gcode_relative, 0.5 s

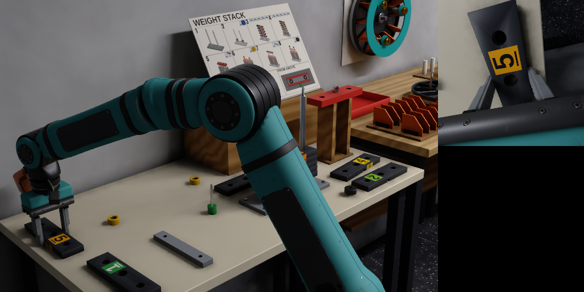R 826 299 14, 0 0 -100, -6 100 0, 56. Camera -451 761 719, 75 -57 -35, -61 -79 -3

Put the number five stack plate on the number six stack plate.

G91 G1 X-18.6 Y-67.7 Z85.4 A0.0 B-1.1 C10.0 S45.7
